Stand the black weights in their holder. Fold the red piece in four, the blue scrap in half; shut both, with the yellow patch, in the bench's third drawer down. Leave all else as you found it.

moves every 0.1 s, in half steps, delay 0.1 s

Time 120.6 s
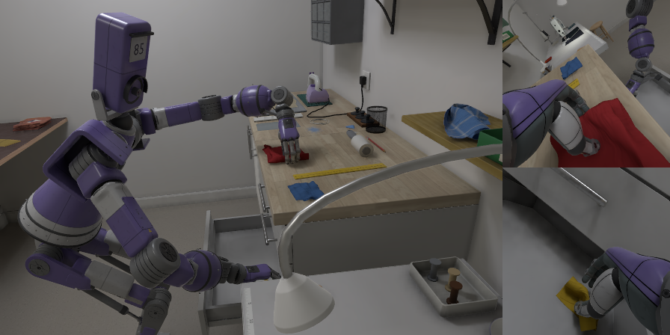C523 R493715490532594511589466530035t515522624i521572625m504572626r487572621e425631427 L518617546500600500487500599052t515487624i521420625m504420625r488419622e450578593

L500506500499502501500
hold
hold
R497484500 Lt500497500i500502501m500503500r500503500
R492466500 Lt500495500i500505501m500505500r500505500
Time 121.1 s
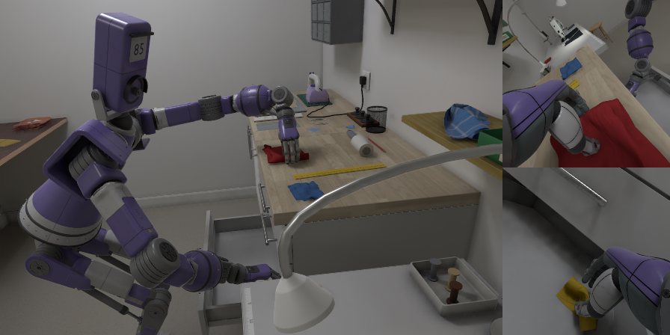C523 R493715490532594511589466530035t515522624i521572625m504572626r487572621e425631427 L518617546500600500488500599052t515487625i521420625m504420625r488419622e450578592

R486448500500502503500e508466471 Li500505500m500505500r500505500
R477436499498504507500e510454466 Lt500495500i500506500m500505500r500505500
R463424499495506515500e511444462 Li500506500m500505500r500505500
R449416498492508524500e514438462 L501508499t500495500i500505500m500505500r500505500
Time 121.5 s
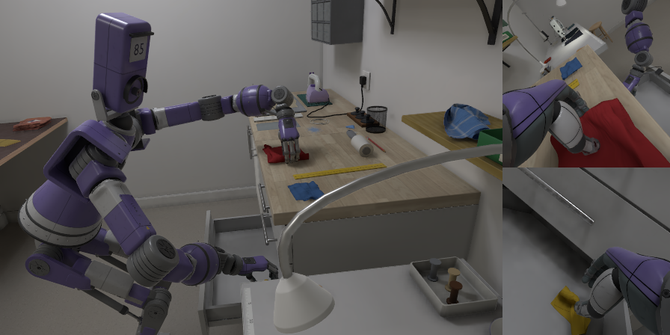C523 R489705490530595510590468529035t515522624i521572625m504572626r487572621e426625421 L518617546500600500488500599045t515485625i521425625m504425625r488425622e450578592

R451412497492508527500e514438468 Lt500494500i500506500m500505500r500505500
R458408496494508525500e511440473 Li500506500m500505500r500505500
R469402496494506520500e508444476 Lt500493500i500506500m500505500r500505500
R480396497495504513500e506446478 L500508497t500493500i500506500m500505500r500505500
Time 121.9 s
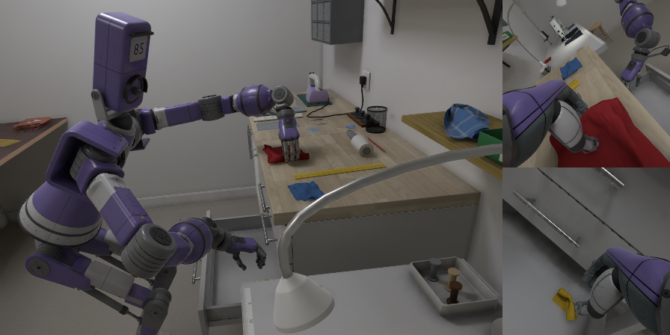C523 R478686489514599504596486524035t515522624i521572625m504572626r487572621e428612414 L518617546500600500488500599036t515483625i521433626m504431625r488431622e450578592

R492394494497502508500e503446480 Lt501492500i500506500m500505500r500505500
R500394494500502506500e502446482 Lt501492500i500506500m500505500r500505500
R503392494500502503500e502446484 Lt501491500i500507500m500505500r500505500
R502392496e502448487 Lt501496499i500507500m500505500r500505500
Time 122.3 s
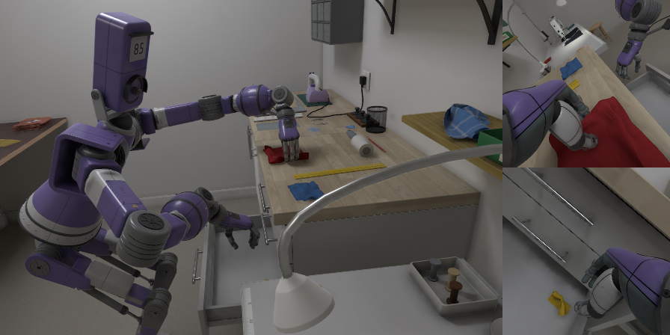C523 R475663488507600502597493522035t515522624i521572625m504572626r487572621e429600409 L518617546500600500488500599026t514479625i521439626m504437625r488437622e450578592

R502394496500502503500 Li500507499m500506500r500505500
R503394494 L501508499i500508499m500506500r500505500
R503390494500502503500 Li500507499m500506500r500505500
R502394493e501448499 Li500506499m500506500r500505500
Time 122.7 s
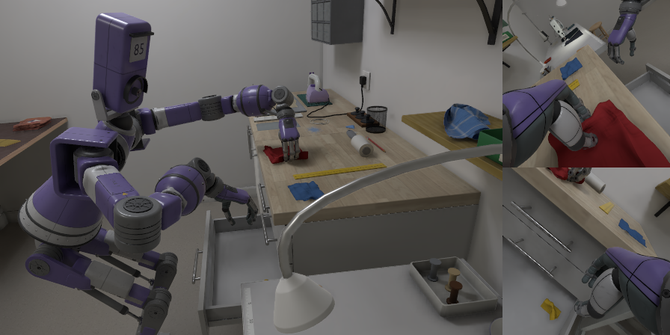C523 R475639486506600502598494521035t515522624i521572625m504572626r487572621e429589407 L519617546500600500488500599018t515478625i521447626m504444626r488443622e450578592

R503394494499502501500e504446502 Lm500506500r500506500
R509394495497502503500 Li500503499m500506499r500506500
R521400496498502504500 L500508500t501489498i500504498m500502498r500505500
R541406497500502503500 L500506500t502476494i499511495m500505496
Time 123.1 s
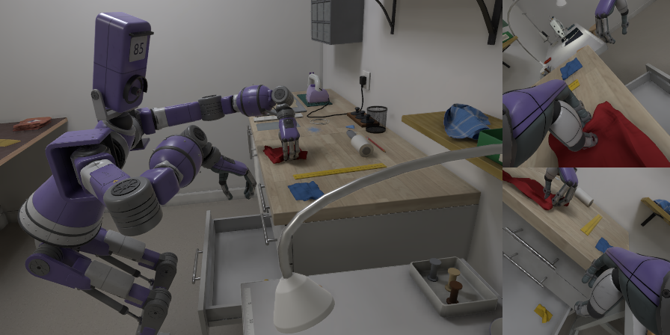C523 R476616485505600501598495520035t515522624i521572625m504572626r487572621e430578407 L519617545500600500488500599011t515478625i521452625m504450626r488450622e450578591

R565422499500502503500 L497496506t504465488i498516492m500507495
R585444500500502503500e533474532 L491480511t504467487i497516492m501508496
R599466500500502503500e536482535 L487460518
R605484503e540492542 L484446524t504468486i497518490m501509496
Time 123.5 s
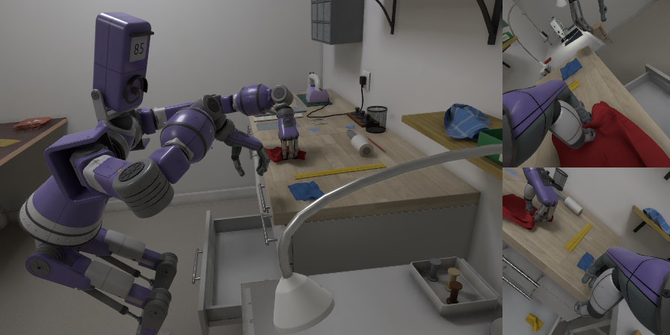C523 R489599485502600501598498518035t515522624i521572625m504572626r487572621e435572412 L518615547500600500488500599000t515469623i521454624m504453623r488452622e450577593

R609494505500502500500e542496548 L482438528t504467486m499510496
R607498503499504499500 L481436529
R607502503499504499500 L481438529
R605506503 L482440528
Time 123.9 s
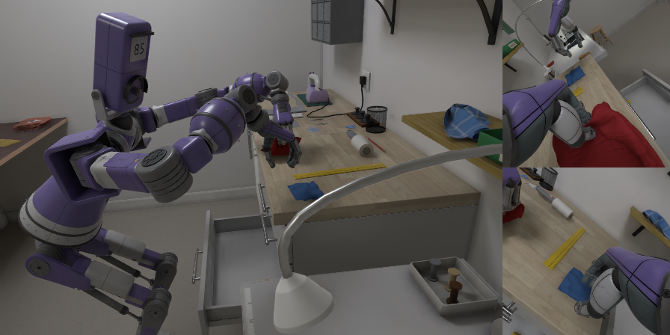C523 R512596485500600501599500517035t515522624i521572625m504572626r487572621e444570423 L514602552500600500488500599000t515469624i521454624m507453625r488452622e447571598

R592524501500502500500 L481438526e487466515
R572544501 L479438528e487466512
R541548500 L479438528e488470508
R517546501 L481442526e487470507
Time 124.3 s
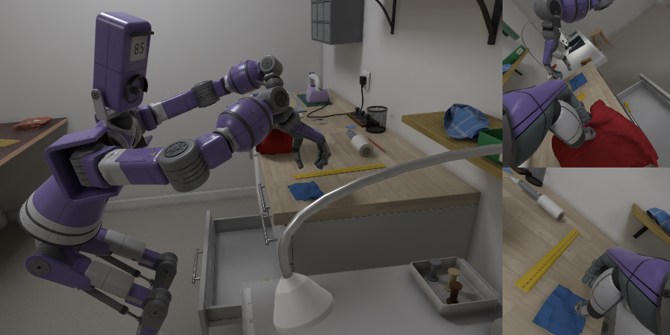C523 R531599486499600501599501516035t515522624i521572625m504572626r487572621e452571434 L510589558500600500488500599000t515469624i521454624m508453625r488452622e444565602

R504526499 L485452522
R500510500499500499500 L490468515
L496484507
hold
